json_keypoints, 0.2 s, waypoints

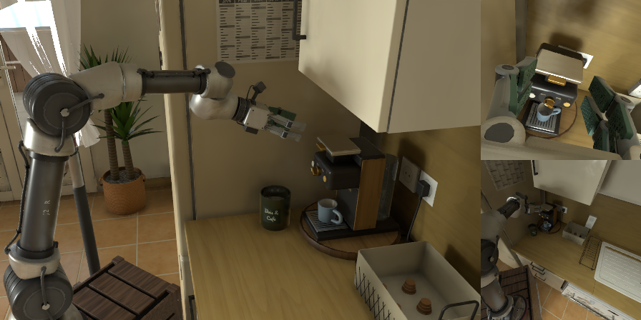R 563 549 374, 65 67 -37, 72 -70 0, 70. Camera 1058 -450 817, -50 75 -44, 83 55 -1
{"arm": {"points": [485.6, 469.5, 417.8, 531.3, 580.9, 373.8, 595.7, 517.9, 373.4]}}

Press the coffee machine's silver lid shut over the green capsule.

{"done": true}
